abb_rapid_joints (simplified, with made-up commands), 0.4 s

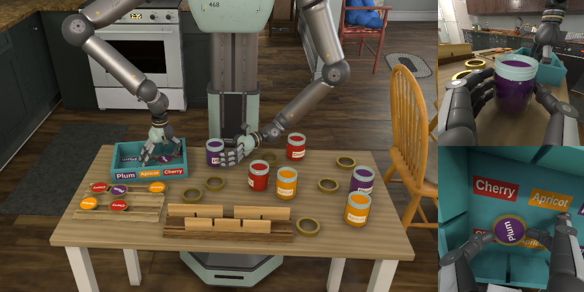R joints 65 48 -127 113 -41 -35 -152, 288 -247 818, 1 0 -100, 45 -89 0, 49, tips 0 -36 135, 23 86 142, 0 31 137, -23 85 142. L joints 15 29 -109 76 52 23 130, 288 -38 846, 52 -85 -8, -85 -52 1, 65, tips 0 46 145, 23 -36 146, 0 -36 146, -23 -37 147. Torso joints 912. Base. Camera 1536 79 1703, -83 -8 -55, -8 100 -2
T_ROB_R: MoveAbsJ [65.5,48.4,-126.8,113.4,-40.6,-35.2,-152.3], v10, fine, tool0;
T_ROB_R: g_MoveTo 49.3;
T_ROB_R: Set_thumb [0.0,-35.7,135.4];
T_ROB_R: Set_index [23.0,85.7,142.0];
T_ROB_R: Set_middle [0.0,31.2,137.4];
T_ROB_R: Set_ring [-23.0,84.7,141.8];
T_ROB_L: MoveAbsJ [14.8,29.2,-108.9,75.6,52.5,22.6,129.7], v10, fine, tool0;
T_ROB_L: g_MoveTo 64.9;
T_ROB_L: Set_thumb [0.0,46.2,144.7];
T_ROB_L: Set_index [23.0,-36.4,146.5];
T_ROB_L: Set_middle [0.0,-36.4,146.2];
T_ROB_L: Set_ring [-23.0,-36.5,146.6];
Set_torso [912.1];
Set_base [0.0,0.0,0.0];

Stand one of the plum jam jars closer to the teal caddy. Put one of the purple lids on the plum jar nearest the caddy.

T_ROB_R: MoveAbsJ [66.3,49.1,-126.6,114.8,-41.6,-35.2,-151.7], v20, fine, tool0;
T_ROB_R: g_MoveTo 34.4;
T_ROB_R: Set_thumb [0.0,-31.9,134.0];
T_ROB_R: Set_index [23.0,88.5,140.1];
T_ROB_R: Set_middle [0.0,28.5,135.2];
T_ROB_R: Set_ring [-23.0,79.5,144.4];
T_ROB_L: MoveAbsJ [14.7,29.3,-108.9,75.5,52.5,22.7,129.7], v10, fine, tool0;
T_ROB_L: g_MoveTo 49.9;
T_ROB_L: Set_thumb [0.0,8.2,135.7];
T_ROB_L: Set_index [23.0,-13.2,141.5];
T_ROB_L: Set_middle [0.0,-14.5,141.3];
T_ROB_L: Set_ring [-23.0,-14.3,141.4];
Set_base [-0.1,-0.1,0.0];
